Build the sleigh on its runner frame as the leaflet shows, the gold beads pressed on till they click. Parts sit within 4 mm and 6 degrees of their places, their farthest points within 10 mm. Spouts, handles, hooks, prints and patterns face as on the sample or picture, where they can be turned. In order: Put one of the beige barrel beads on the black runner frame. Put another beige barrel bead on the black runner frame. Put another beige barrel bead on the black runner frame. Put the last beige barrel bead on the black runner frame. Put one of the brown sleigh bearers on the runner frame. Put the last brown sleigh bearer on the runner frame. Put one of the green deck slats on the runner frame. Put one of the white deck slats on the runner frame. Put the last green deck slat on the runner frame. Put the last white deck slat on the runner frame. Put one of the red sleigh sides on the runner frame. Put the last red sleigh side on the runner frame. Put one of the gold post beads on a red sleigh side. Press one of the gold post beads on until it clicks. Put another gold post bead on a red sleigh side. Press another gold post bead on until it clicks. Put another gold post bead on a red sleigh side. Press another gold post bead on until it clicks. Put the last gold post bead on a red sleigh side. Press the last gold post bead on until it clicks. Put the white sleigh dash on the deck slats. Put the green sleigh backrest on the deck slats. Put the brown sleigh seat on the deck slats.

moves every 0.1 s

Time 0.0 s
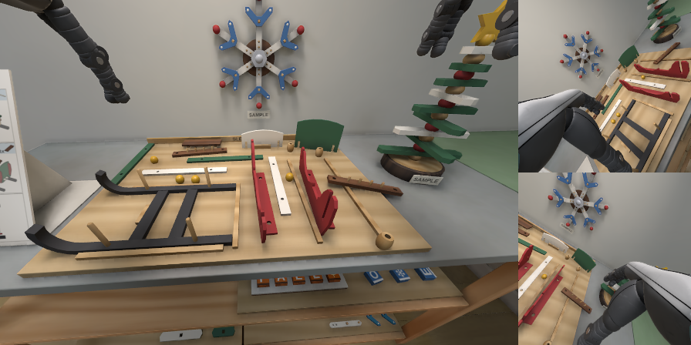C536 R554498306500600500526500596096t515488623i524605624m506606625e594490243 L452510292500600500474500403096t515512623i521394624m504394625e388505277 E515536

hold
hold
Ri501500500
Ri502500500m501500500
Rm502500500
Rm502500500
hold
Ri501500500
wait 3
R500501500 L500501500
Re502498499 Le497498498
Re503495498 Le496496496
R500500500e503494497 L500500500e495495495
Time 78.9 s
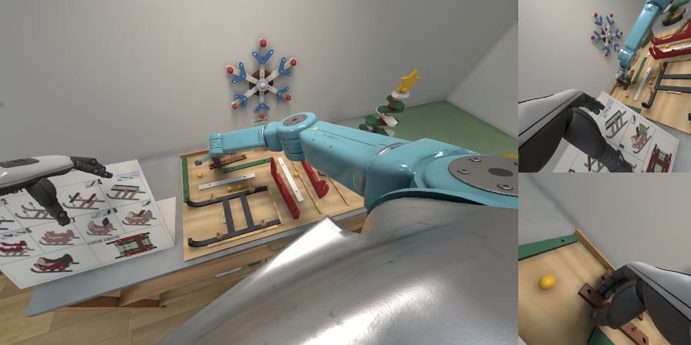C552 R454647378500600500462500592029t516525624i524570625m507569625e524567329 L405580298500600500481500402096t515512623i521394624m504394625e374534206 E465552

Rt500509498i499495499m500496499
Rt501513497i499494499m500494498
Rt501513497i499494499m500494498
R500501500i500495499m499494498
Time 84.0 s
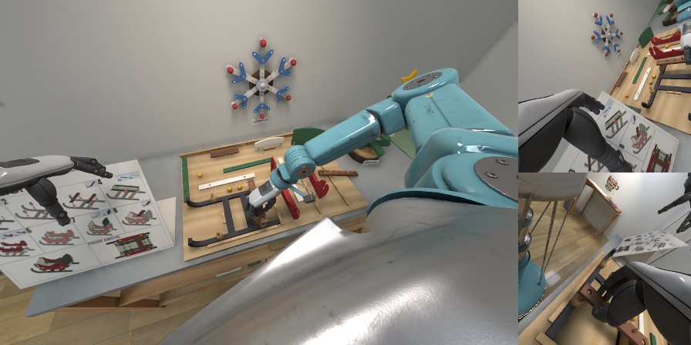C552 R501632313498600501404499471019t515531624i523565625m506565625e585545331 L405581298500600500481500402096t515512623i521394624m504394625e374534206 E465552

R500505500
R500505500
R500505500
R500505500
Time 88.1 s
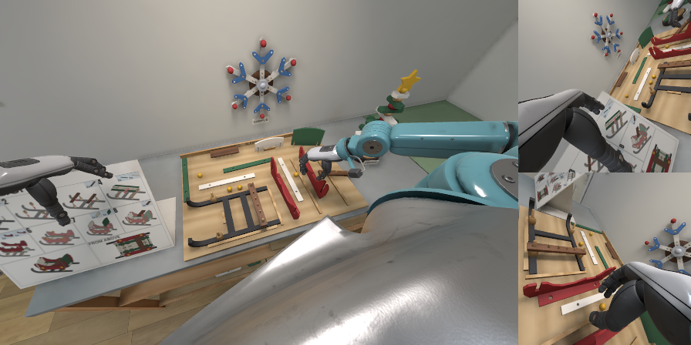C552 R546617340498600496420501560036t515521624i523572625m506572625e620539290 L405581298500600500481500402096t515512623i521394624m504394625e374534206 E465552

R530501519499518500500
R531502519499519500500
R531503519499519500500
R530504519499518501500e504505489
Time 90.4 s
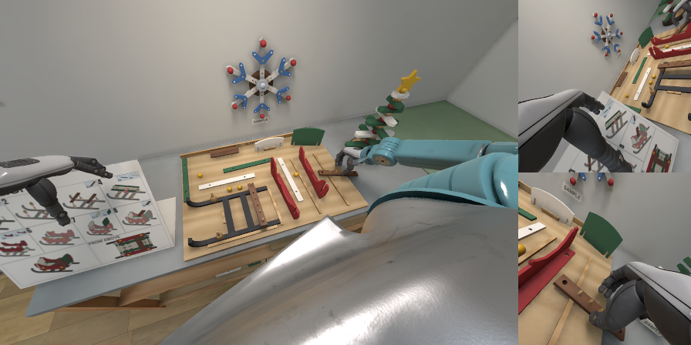C552 R588641365489599498496502600036t515521624i523572625m506572625e619549290 L405581298500600500481500402096t515512623i521394624m504394625e374534207 E465552

R501514501e491485528
R499514500t500502500i500499500m500498500e490487526
R499512499t500501500i500501500m500499500e491491520
R499509499499500500500t501506499i500498500m500497499e493496514
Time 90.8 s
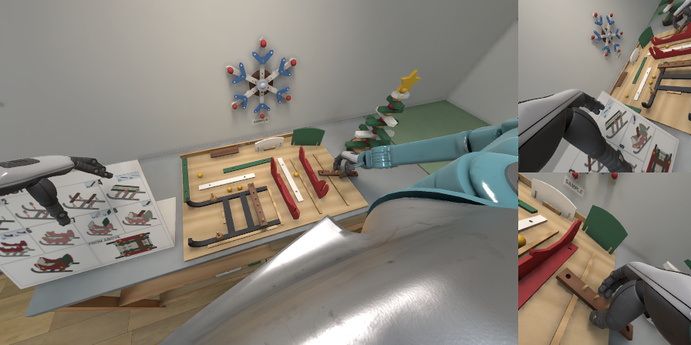C552 R587646365489599497495503600034t515522624i523572625m506571625e615543300 L405581298500600500481500402096t515512623i521394624m504394625e374534206 E465552

R500505499t500503500i500497500m500497500e496498508
R500502500500500500500t500503500i500499500m500498500e498499503
Rt500507499i500497499m500496499
Rt501508499i500497500m500495499
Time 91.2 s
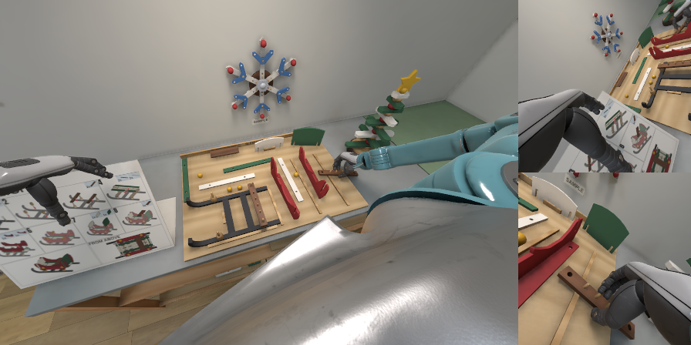C552 R587647365490599497495503600025t515529623i523569624m506567624e614543302 L405581298500600500481500402096t515512623i521394624m504394625e374534207 E465552

Rt501511498i500495500m500494499
Rt501509498i499495500m500495499
Ri499495499
Rt500510497i499494498m500493498
hold
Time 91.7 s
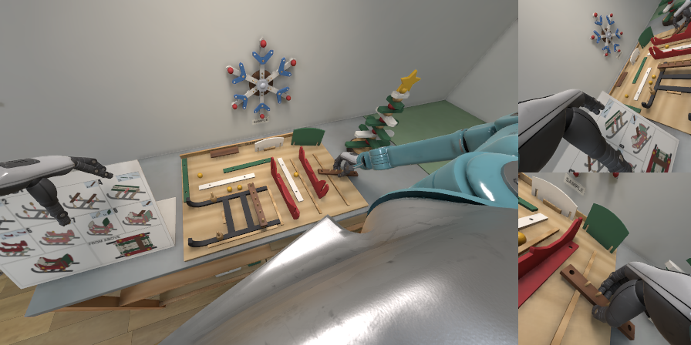C552 R587647365490599497495503600020t516531623i523566625m507566624e614543302 L405581298500600500481500402096t515512623i521394624m504394625e374534207 E465552

Rt500511497i500494499
hold
Rm499493498
R499498499
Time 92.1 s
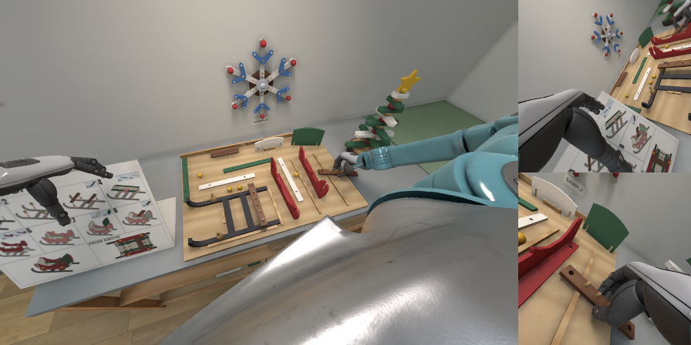C552 R587647365489599497495503600020t516531623i524566625m507565624e614543302 L405581298500600500481500402096t515512623i521394624m504394625e374534207 E465552

R498487499500499500500
R494474498500497500500
R486464494500494500500
R476460490500490499500
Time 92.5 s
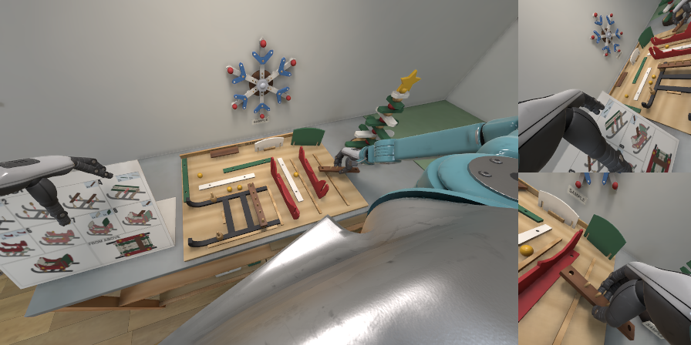C552 R584638363490599496491503600020t516531623i524566625m506565625e617537298 L405581298500600500481500402096t515512623i521394624m504394625e374534206 E465552

R466464487501486499500
R459472485501483499500
R457479484501482500500
R456484482500482500500
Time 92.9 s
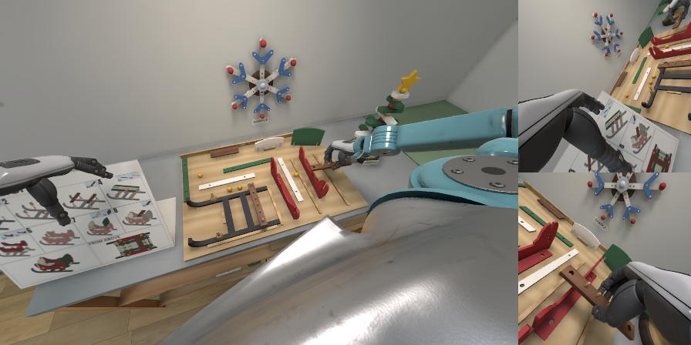C552 R571626358492600495472502596020t516531623i524566625m506565625e618530295 L405581298500600500481500402096t515512623i521394624m504394625e374534207 E465552

R455488482500481499500
R455492482501481499500
R455494482501482500500
R455495482500482500500
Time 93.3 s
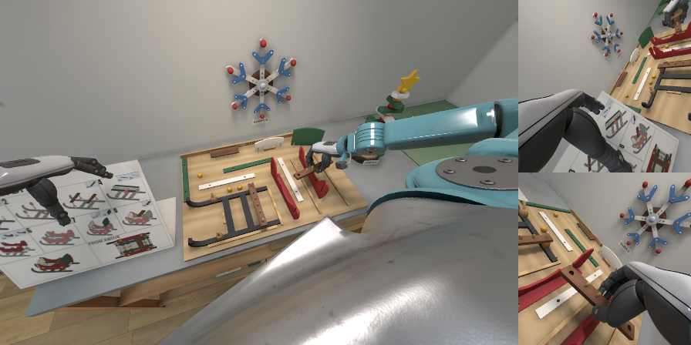C552 R549621349495600495444502583020t516531623i524566625m506565625e616531300 L405581298500600500481500402096t515512623i521394624m504394625e374534207 E465552

R455497481500481499500
R455498481501481500500
R455499482501482500500
R455500482501482500500
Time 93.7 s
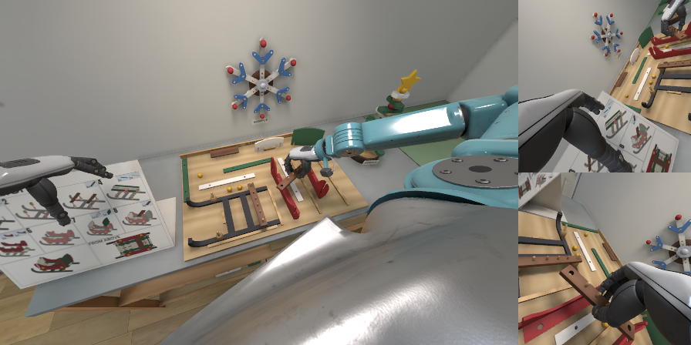C552 R532620343497600495425501567020t516531623i524566625m506565624e610537309 L405581298500600500481500402096t515512623i521394624m504394625e374534207 E465552

R455501481501481500500
R456501481501481500500
R456501482501482500500
R455502482501482500500e469518526
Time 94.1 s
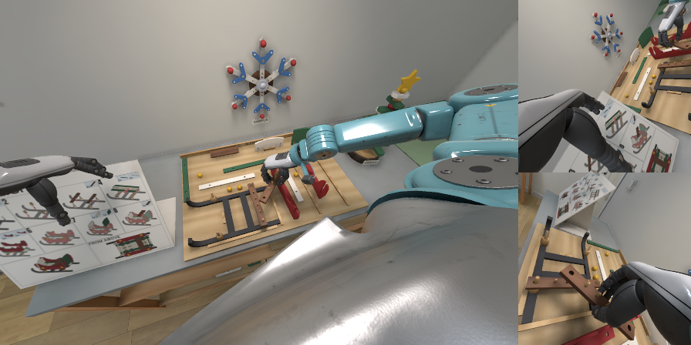C552 R511620334499600496409501540020t516531623i524565625m506565624e601546319 L405581298500600500481500402096t515512623i521394624m504394625e374534207 E465552

R455502482501482500500
R455502482501482500500
R456503481501482501500
R456503481501481501500
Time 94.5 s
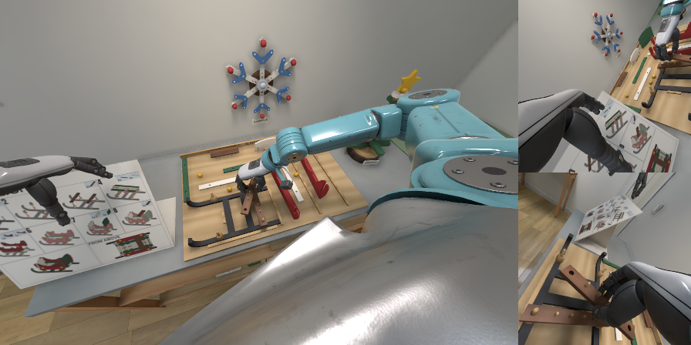C552 R494621327500600497402501518020t516531623i524565625m506565624e585553329 L405581298500600500481500402096t515512623i521394624m504394625e374534206 E465552

R456504481501481500500
R456505482501482501500
R456507482501482501500e452508511
R459510483501483501500e452506508
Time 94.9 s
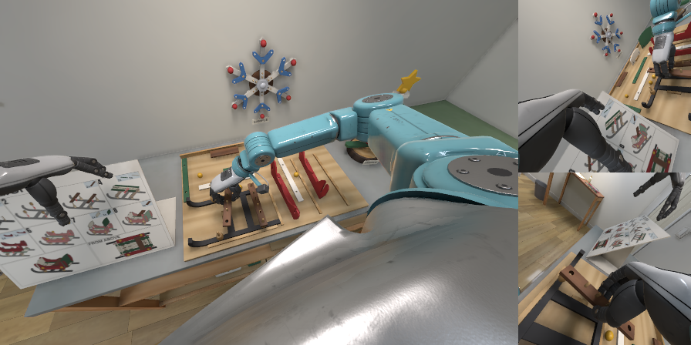C552 R475623319500600499401500490020t516531623i524565625m506565624e565558335 L405581298500600500481500402096t515512623i521394624m504394625e374534206 E465552

R468512487501487501500
R479513491501491501500
R489508495
R497503498500499500500
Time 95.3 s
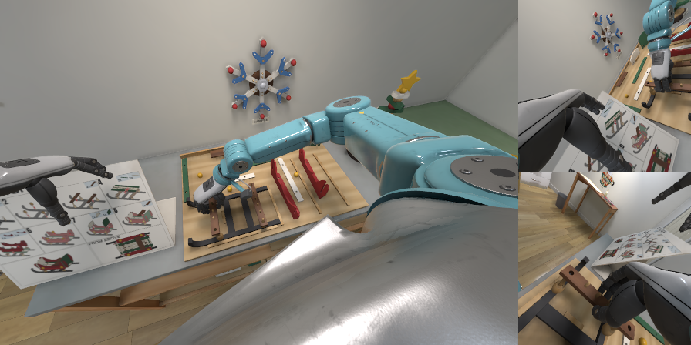C552 R462628314500600500404500472020t516531623i524565625m506565624e553561336 L405581298500600500481500402096t515512623i521394624m504394625e375534206 E465552

hold
hold
hold
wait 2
R501501500500499500500
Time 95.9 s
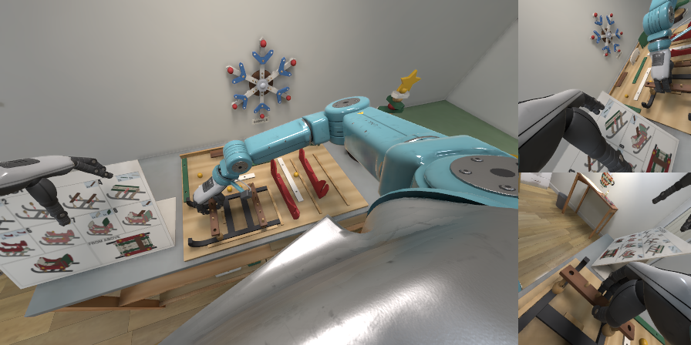C552 R462629314500600500404500472020t516531623i524565625m506565624e552561336 L405581298500600500481500402096t515512623i521394624m504394625e374534206 E465552

R502502501500496500500
R501502501499496500500
R500503500
R500505500
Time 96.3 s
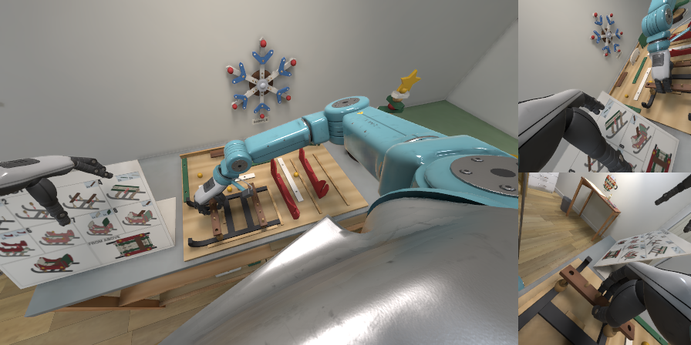C552 R462630314500600499405500468020t516531623i524565625m506565624e552561336 L405581298500600500481500402096t515512623i521394624m504394625e374534206 E465552

R500505500
R500505500
R500505500
R501506500
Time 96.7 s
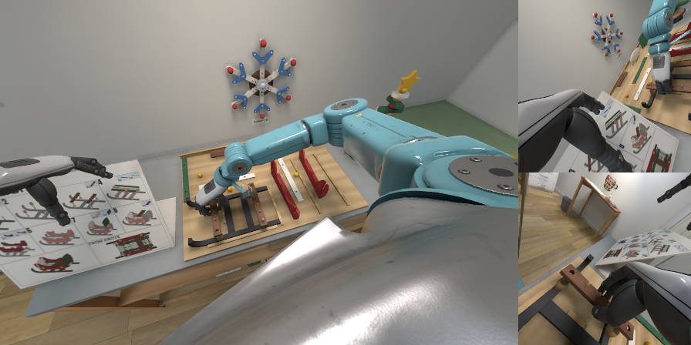C552 R462632314500600499405499468020t515531623i524566625m506565625e552562336 L405581298500600500481500402096t515512623i521394624m504394625e374534206 E465552

R501506500
R500506500
R500505500
R500505500
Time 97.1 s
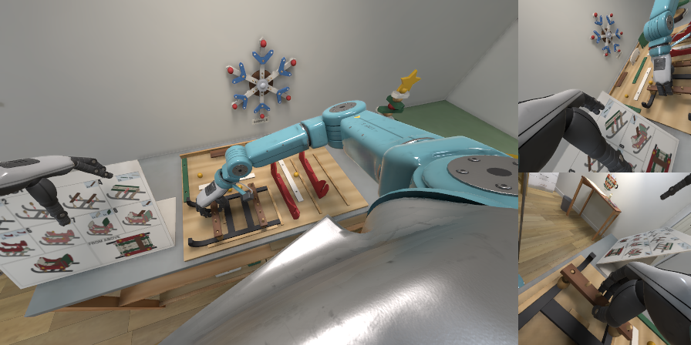C552 R462634314500600499405500468020t515531623i524566625m506565625e552563335 L405581298500600500481500402096t515512623i521394624m504394625e374534206 E465552

R500505500
R500505500
R500505500
R500505500
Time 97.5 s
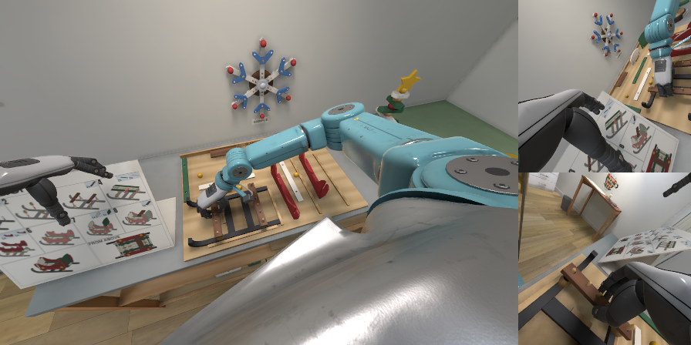C552 R462637314500600499405499468020t515531623i524566625m506565625e551564335 L405581298500600500481500402096t515512623i521394624m504394625e374534207 E465552

R500505501
R500504500t500512497i499493498
hold
hold
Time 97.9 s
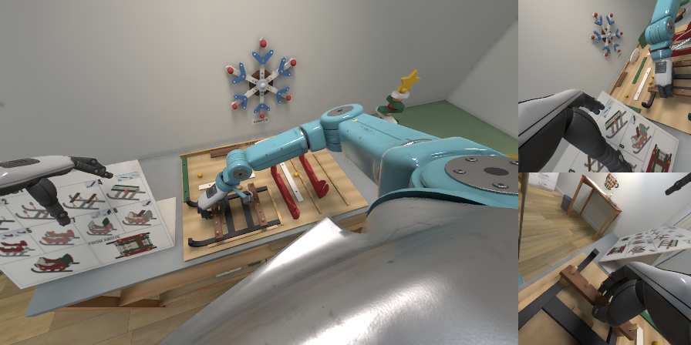C552 R462638314500600499405499468020t515531624i523565625m506565625e551565335 L405581298500600500481500402096t515512623i521394624m504394625e374534206 E465552

hold
Rt500506498i500497499m500496499
R500499500t500500499i501500500m500499500
R500498500t500499500i500501500m500501500
R500498501t500499500i500502500m500502500
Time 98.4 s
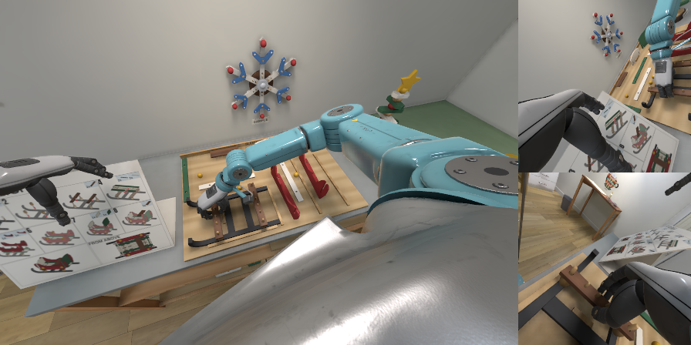C552 R462638314500600499405499468022t515529623i524566625m506566625e551565335 L405581298500600500481500402096t515512623i521394624m504394625e374534206 E465552

R501498501t500498500i499502500m500502500
R501498500t500498500i500503500m500503500
Rt500494500i500504500m500505500
Rt500495501i500504500
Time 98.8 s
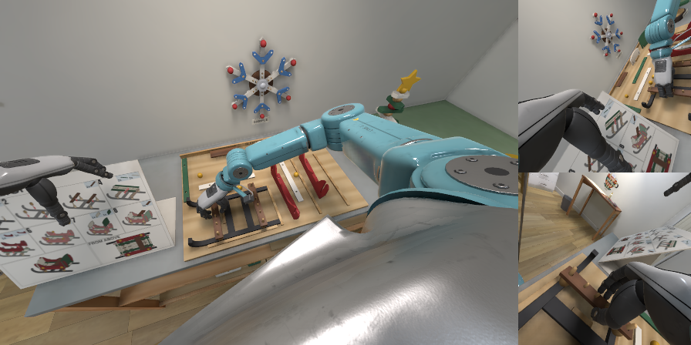C552 R463637314500600499405500468029t515526623i524570625m506570625e551564335 L405581298500600500481500402096t515512623i521394624m504394625e374534206 E465552

Rt500495501i500502500
hold
R499497500
R499485500
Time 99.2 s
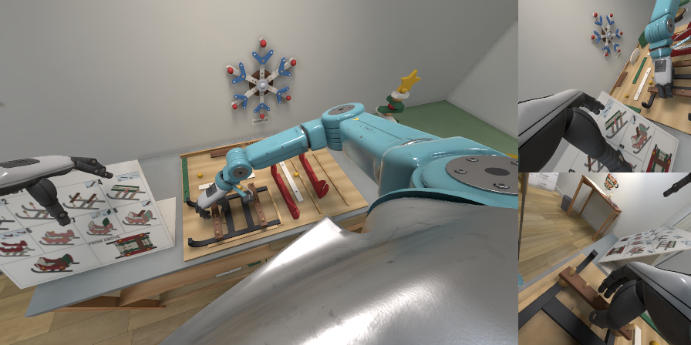C552 R462636314500600499405500468036t515522624i524572625m506572625e551564335 L405581298500600500481500402096t515512623i521394624m504394625e374534206 E465552

R500475500
R501481500
R500493500
R500499500
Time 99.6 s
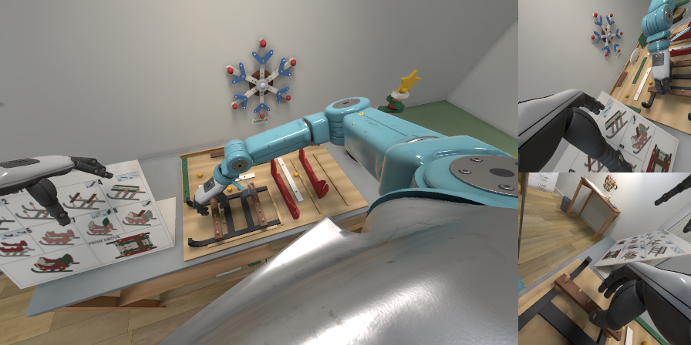C552 R462629314500600499405499468036t515522624i524572625m506572625e553561336 L405581298500600500481500402096t515512623i521394624m504394625e374534206 E465552

hold
hold
Rt500496501i500505502m500496498
Rt500486501i498516502m499483487
Rt500475500i494525500m499474469
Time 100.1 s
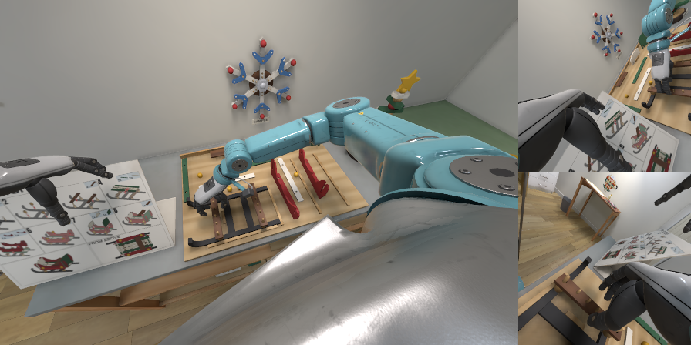C552 R463629314500600499405499468044t515513626i523584627m505559616e553561336 L405581298500600500481500402096t515512623i521394624m504394625e374534206 E465552

Rt500472498i493526497m500477461
Rt500480497i494517496m501489468
hold
Rm501499493
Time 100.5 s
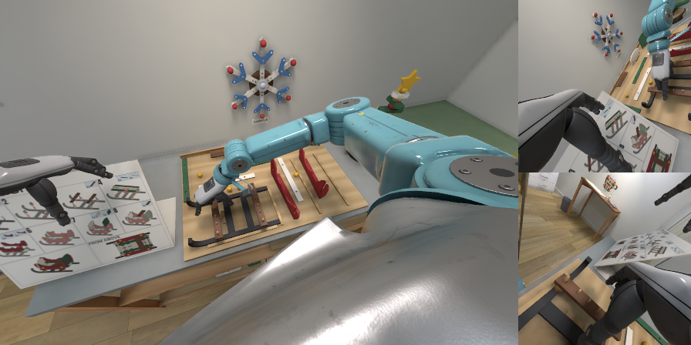C552 R463629314500600499405499468069t515489623i516603625m506543579e553561336 L405581298500600500481500402096t515512623i521394624m504394625e374534206 E465552

Rm500501495
Rm500501497
hold
R500499500e500499502 L500499500e500502500
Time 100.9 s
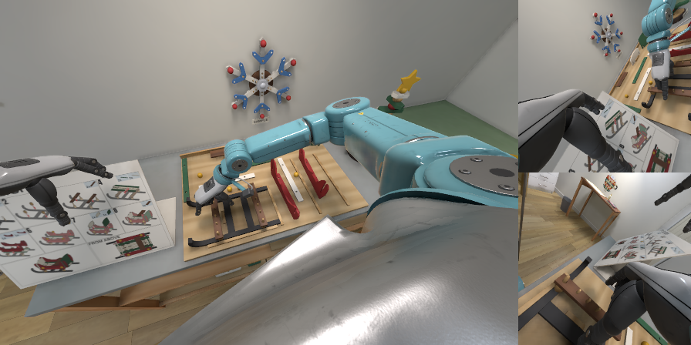C552 R463629314500600499405499468069t515488623i515601625m506543575e553561336 L405581298500600500481500402096t515512623i521394624m504394625e374534206 E465552

Re500501503 Le499505500
Re501505504 Le499507501
Re502508504 Le498508501
Re502509505 Le498510501
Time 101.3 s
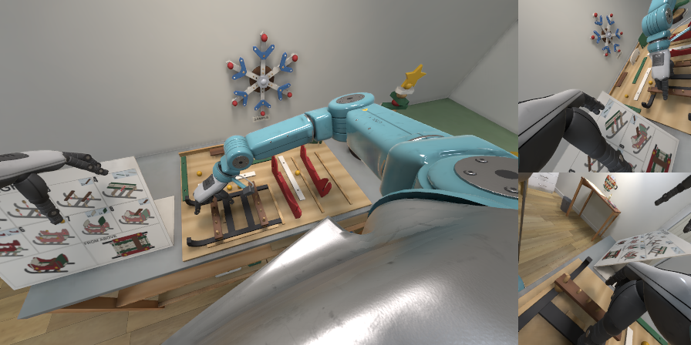C552 R463624313500600499405499468069t515488623i515601625m506543575e554558336 L406575297500600500481500402096t515512623i521394624m504394625e375532206 E465552

Re502510506 Le498511502
Re502511506 L500499500e498512502
Re501511506 Le498513503
Re501512506 Le498513503
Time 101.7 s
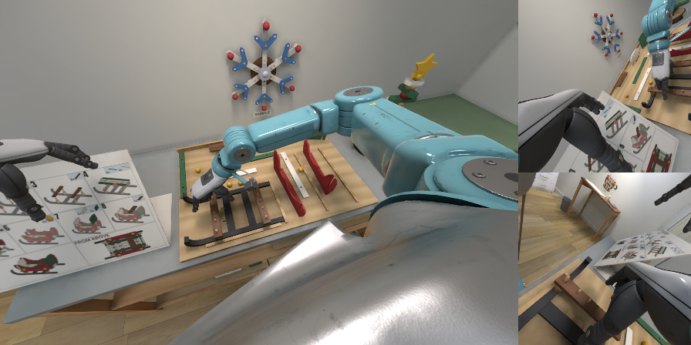C552 R465615311500600499405499468069t515488623i515601625m506543575e556554337 L407567295500600500481500402096t515512623i521394624m504394625e375528204 E465552

Re501512506 Le498512503
Re501510505 L500500500e498511503
R500500500e500509505 Le498510503
Re500508504 Le499508503
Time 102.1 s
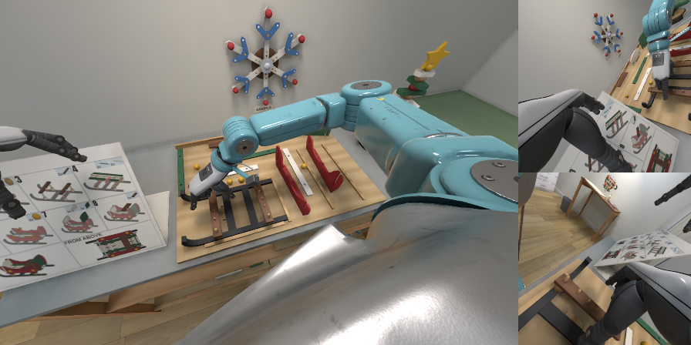C552 R466608309500600499405499468069t515488623i515601625m506543575e558551337 L409559293500600500481500402096t515512623i521394624m504394625e376526204 E465552

R500501500 L500501500
Re500503501 L500501500e499503501
hold
hold
